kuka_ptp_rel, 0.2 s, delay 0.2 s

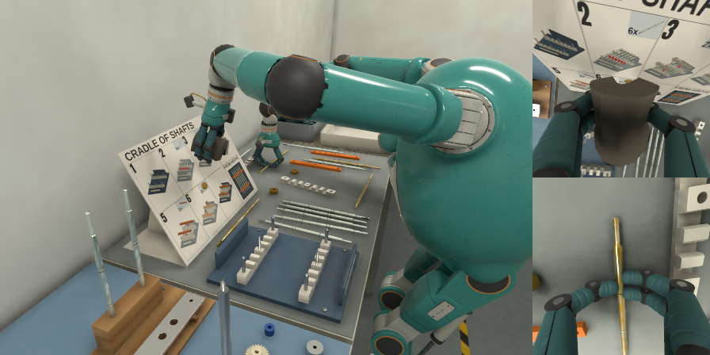R joints 104 45 -104 67 104 -63 45, 599 -186 -1, 1 -1 -100, 100 -7 1, 2, tips 0 -11 128, 12 8 130, -12 8 130. L joints 111 73 -81 96 -88 78 -36, 581 256 222, 27 0 -96, 11 -99 3, 28, tips 0 26 146, 12 -19 147, -12 -19 147. Torso joints 437. Base. Camera 128 962 554, 35 -83 -43, -92 -39 1

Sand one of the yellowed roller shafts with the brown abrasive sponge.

R: PTP_REL {A1 2.85, A2 3.58, A3 0.57, A4 4.96, A5 -0.25, A6 -1.31, A7 -1.66}
R: GRIP(0.4)
L: PTP_REL {A1 0.40, A2 -1.75, A3 -0.17, A4 -0.98, A5 1.36, A6 1.82, A7 5.25}
L: GRIP(24.2)
